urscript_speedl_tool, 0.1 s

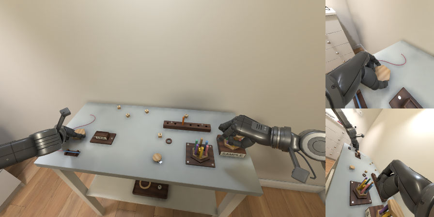R 185 393 307, -49 81 32, -68 -58 44, 0, tips 21 44 80, 17 47 124, 6 44 74, -9 33 67, -22 38 60. L -402 508 440, 26 81 52, 89 2 -46, 35, tips 16 -10 125, 15 -76 126, 6 -44 70, -10 -40 63, -21 -40 56. Base. Head 8 31. Camera 526, -1 64 77, 100 2 0

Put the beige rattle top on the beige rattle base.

speedl(in_tool([0.000, 0.000, 0.000, 0.00, 0.00, 0.00]), a=5) # right
rq_move(255) # right
set_thumb([0.000, 0.000, 0.000]) # right
set_index([0.000, 0.000, 0.000]) # right
set_middle([0.000, 0.000, 0.000]) # right
set_ring([0.000, 0.000, 0.000]) # right
set_little([0.000, 0.000, 0.000]) # right
speedl(in_tool([0.103, 0.065, -0.103, 0.00, 0.00, 0.00]), a=5) # left
rq_move(203) # left
set_thumb([0.000, 0.000, 0.000]) # left
set_index([0.000, 0.000, 0.000]) # left
set_middle([0.000, 0.000, -0.015]) # left
set_ring([0.001, 0.001, -0.014]) # left
set_little([-0.006, 0.010, -0.008]) # left
set_base([0.000, 0.000, 0.00])
set_head([0.00, 0.00])
